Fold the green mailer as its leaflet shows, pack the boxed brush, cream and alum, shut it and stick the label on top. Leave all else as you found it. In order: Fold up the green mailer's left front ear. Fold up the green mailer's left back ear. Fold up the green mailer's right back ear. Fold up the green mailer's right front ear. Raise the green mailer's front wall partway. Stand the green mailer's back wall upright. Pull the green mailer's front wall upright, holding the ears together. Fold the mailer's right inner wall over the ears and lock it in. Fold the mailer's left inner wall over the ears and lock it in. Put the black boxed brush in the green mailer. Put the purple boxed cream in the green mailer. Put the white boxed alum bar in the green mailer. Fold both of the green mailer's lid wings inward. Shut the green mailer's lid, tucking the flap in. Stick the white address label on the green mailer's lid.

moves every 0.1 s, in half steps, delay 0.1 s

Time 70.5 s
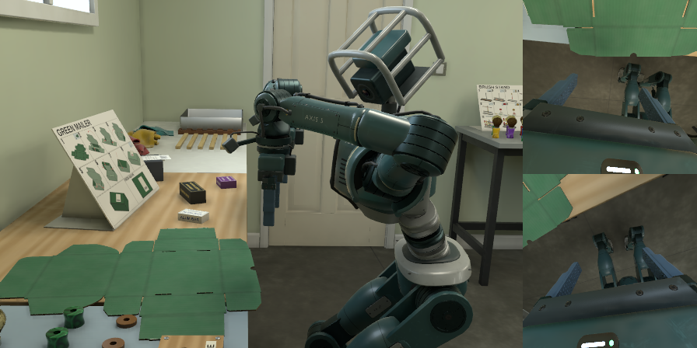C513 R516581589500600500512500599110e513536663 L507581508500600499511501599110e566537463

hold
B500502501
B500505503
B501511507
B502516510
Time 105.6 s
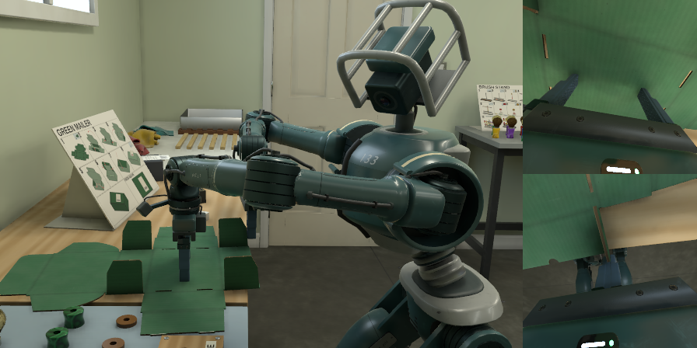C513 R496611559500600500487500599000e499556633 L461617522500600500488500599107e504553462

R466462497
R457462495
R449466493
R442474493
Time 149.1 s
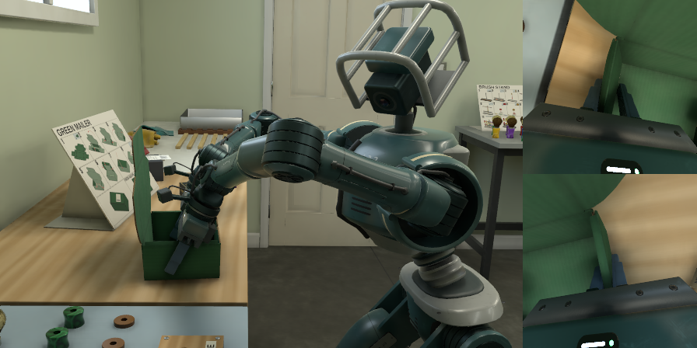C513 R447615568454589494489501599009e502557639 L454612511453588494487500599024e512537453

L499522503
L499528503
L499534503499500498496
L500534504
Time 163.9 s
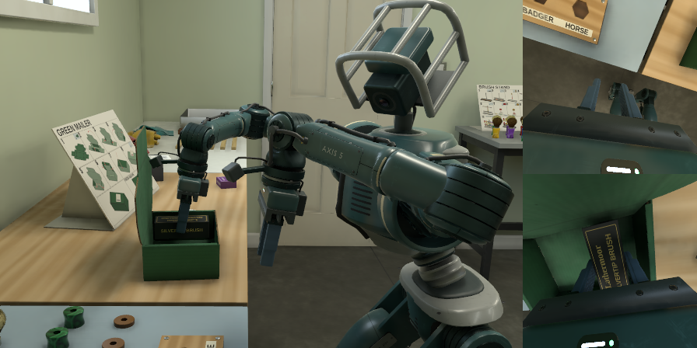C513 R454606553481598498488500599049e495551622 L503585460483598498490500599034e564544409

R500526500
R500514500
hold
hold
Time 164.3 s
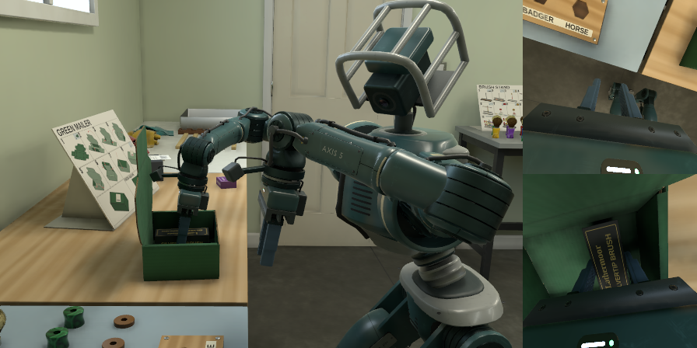C513 R454613553481598498488499599049e494553622 L503585460483598498490500599034e564544409

hold
hold
R500498500500500500513
hold
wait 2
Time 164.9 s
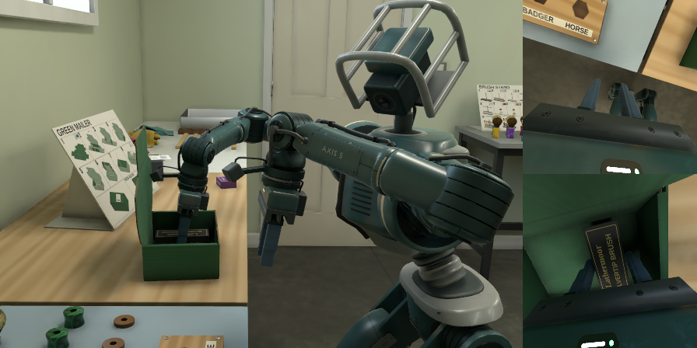C513 R454613553481598498488500599061e494553622 L503585460483598498490500599034e564544409

R500496500
R503474501
R505448501
R507438500
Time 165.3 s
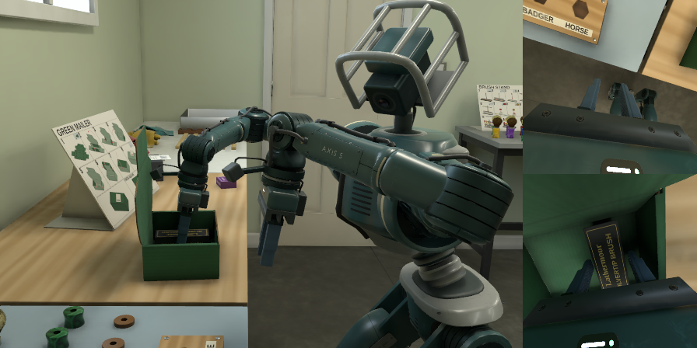C513 R454609553481598498488500599062e495551623 L503585460483598498490500599034e564544409

R507438500
R505438501
R504440500
R503464501
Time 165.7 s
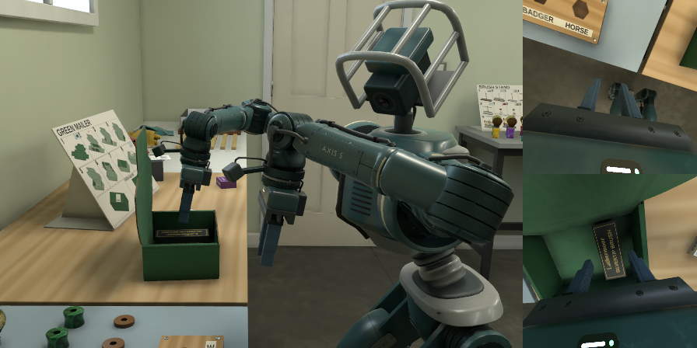C513 R456596554481598498488500599062e496546623 L503585460483598498490500599034e564544409

hold
R500500500
hold
R501502506500500500540
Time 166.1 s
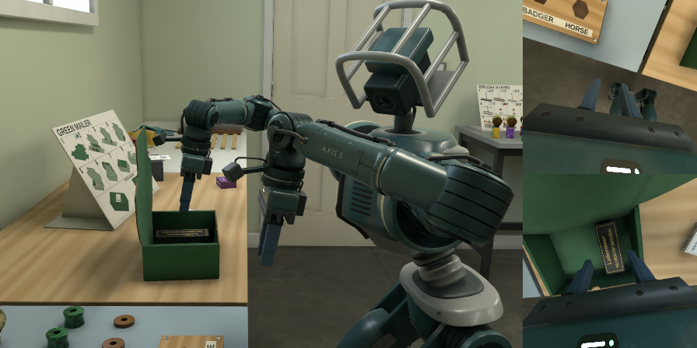C513 R456592554481598498488500599062e497545622 L503585460483598498490500599034e564544409

R503504545498498501540e519498543
R508508586499498503540
R512508605499496503533
R512510605499496503500
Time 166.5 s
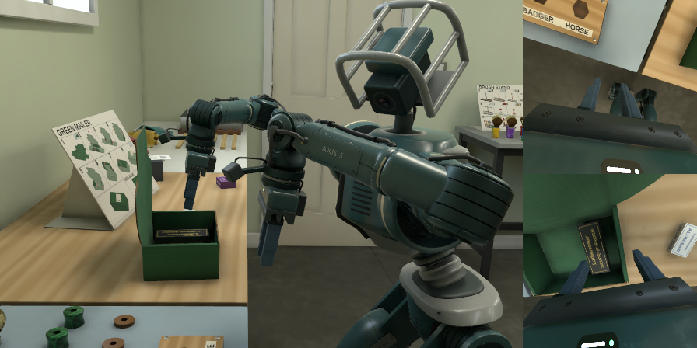C513 R458593566480598497487500599085e501545631 L503585460483598498490500599034e564544409

R511508603499496503500
R511508603499496503500
R509508604499496503500e565522569
R509508604e568520562
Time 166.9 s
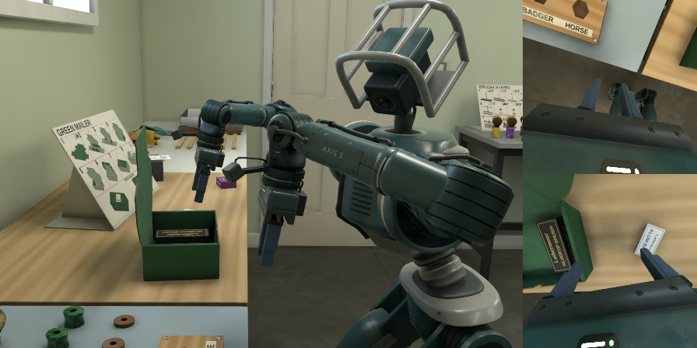C513 R460595589477597495483501599104e513551650 L503585460483598498490500599034e564544409

R511508603501498502500e572522557
R512510605502496503500
R511508603500496504500
R511508603499496503500
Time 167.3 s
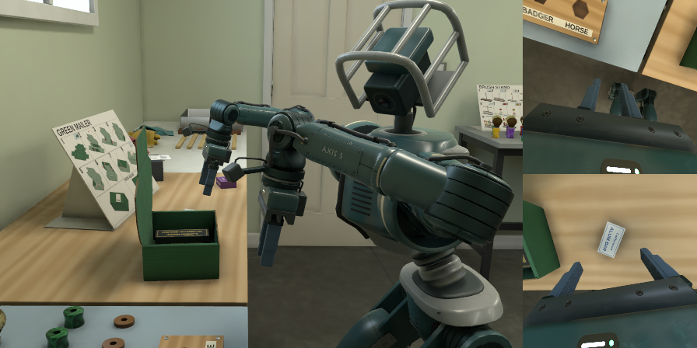C513 R463597613475597495481500598104e530556663 L503586460483598498490500599034e564544409

R509508604499496503500
R511510603
R512510605501498502500
R512508605500496504500
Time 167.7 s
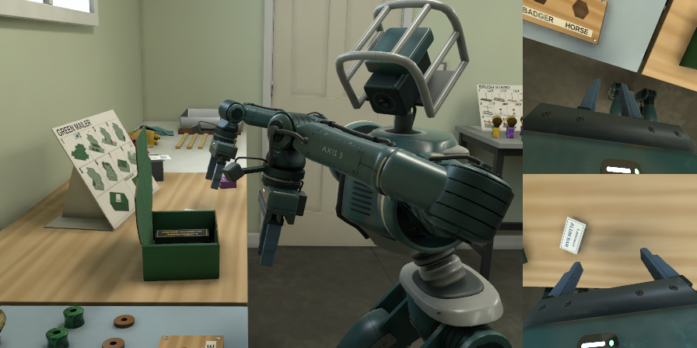C513 R466599636474596493478501598104e545563670 L503585460483598498490500599034e564544409

R511508603500496504500
R511510603501496502500
R511508603501496502500
R511508603500496504500
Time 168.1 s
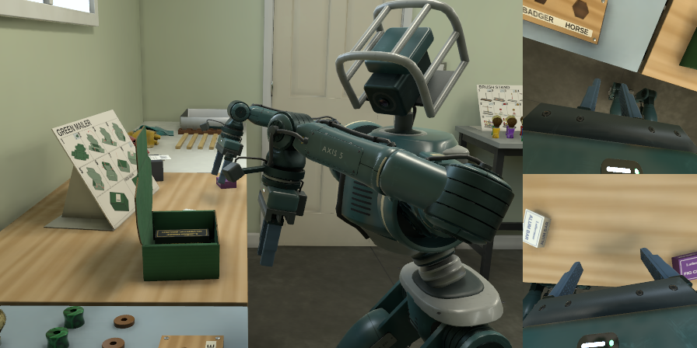C513 R469601659472596492475501597104e555567672 L503585460483598498490500599034e564544409

R511508603
R511508603499498503500
R511508603500496504500
R511510603502496503500
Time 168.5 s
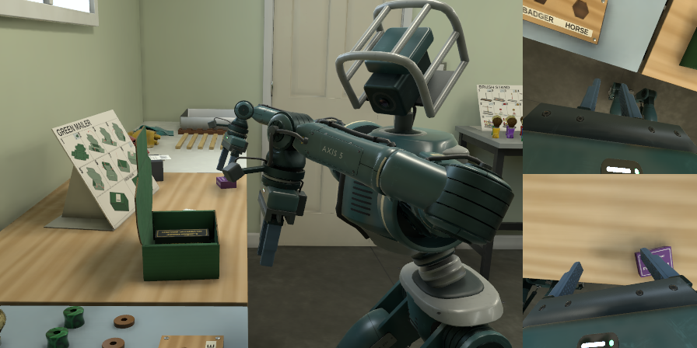C513 R472603682469595490472501596104e560568673 L503585460483598498490500599034e564544409

R511510603501496502500
R508508595499496503500
R504504558
hold
